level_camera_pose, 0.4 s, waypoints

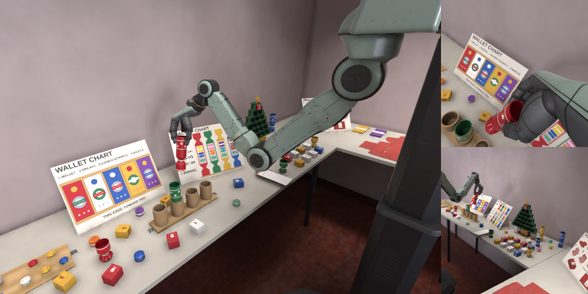R -182 398 944, -8 98 -21, -82 5 57, 39, tips 20 24 149, 31 82 150, 8 83 150, -14 52 67. Base. Camera 727, -1 42 91, 100 2 0
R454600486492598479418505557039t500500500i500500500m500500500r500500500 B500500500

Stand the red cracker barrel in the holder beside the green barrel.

R438602460491597477410501543024t501510499i499494498m500496499
